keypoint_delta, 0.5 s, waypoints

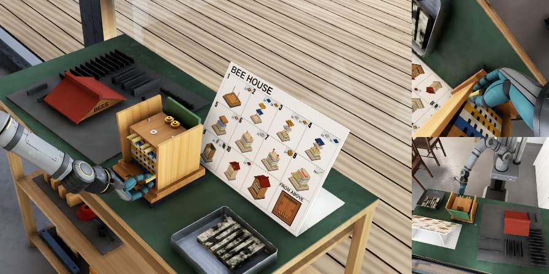R -143 1054 1204, 76 0 65, 0 100 0, 10, tips 13 29 105, 20 52 105, 6 50 105. Base. Camera 1131, 0 60 80, 100 -1 0

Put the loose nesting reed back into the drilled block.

R500500500500510500500491500t500504499i500494500m500496500 B500500500
